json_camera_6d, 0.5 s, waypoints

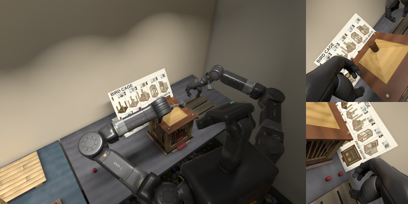R 256 -43 1267, 5 67 74, -94 -22 27, 27, tips 15 26 124, 23 68 126, 6 68 125, -10 40 66, -21 39 59. L 26 86 1033, 1 71 71, 23 69 -69, 27, tips 14 -26 124, 24 -68 125, 7 -68 126, -10 -40 64, -21 -39 58. Base. Camera 1013, -2 -73 -68
{"right": {"position": [0.256, -0.043, 1.267], "rotation": [-0.342, 0.707, -0.619, -0.938, -0.218, 0.269], "gripper": 0.027, "thumb": [0.015, 0.026, 0.124], "index": [0.023, 0.068, 0.126], "middle": [0.006, 0.068, 0.125], "ring": [-0.010, 0.040, 0.066], "little": [-0.021, 0.039, 0.059]}, "left": {"position": [0.026, 0.086, 1.033], "rotation": [0.974, -0.170, 0.153, 0.228, 0.686, -0.691], "gripper": 0.027, "thumb": [0.014, -0.026, 0.124], "index": [0.024, -0.068, 0.125], "middle": [0.007, -0.068, 0.126], "ring": [-0.010, -0.040, 0.064], "little": [-0.021, -0.039, 0.058]}, "base": [0.000, 0.000, 0.000]}

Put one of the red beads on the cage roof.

{"right": {"position": [0.211, 0.000, 1.323], "rotation": [0.120, 0.788, -0.604, -0.993, 0.099, -0.068], "gripper": 0.027, "thumb": [0.015, 0.027, 0.124], "index": [0.023, 0.068, 0.126], "middle": [0.006, 0.068, 0.125], "ring": [-0.010, 0.040, 0.066], "little": [-0.021, 0.039, 0.059]}, "left": {"position": [-0.098, 0.251, 1.010], "rotation": [0.996, 0.046, -0.080, -0.089, 0.688, -0.720], "gripper": 0.027, "thumb": [0.015, -0.026, 0.124], "index": [0.024, -0.068, 0.125], "middle": [0.007, -0.068, 0.126], "ring": [-0.010, -0.040, 0.066], "little": [-0.021, -0.039, 0.059]}, "base": [0.000, 0.000, 0.000]}
